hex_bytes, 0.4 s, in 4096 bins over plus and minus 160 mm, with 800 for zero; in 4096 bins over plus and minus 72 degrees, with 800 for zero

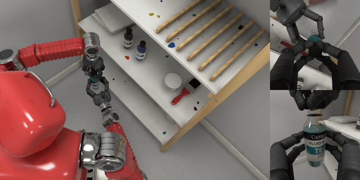R -97 1105 576, -39 2 92, 92 0 39, 43, tips 18 -29 146, 18 30 146, -18 30 146, -18 -29 146. L -98 1022 581, -1 100 -1, -96 0 27, 6, tips 19 11 145, 18 -11 145, -18 -8 144, -18 10 145. Camera 1145, 10 90 43, 99 -11 0

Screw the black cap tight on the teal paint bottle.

800800800800800800C688008008008008008008008008008008008008037FD82F801802888FFF800800800800800800800800800800800800
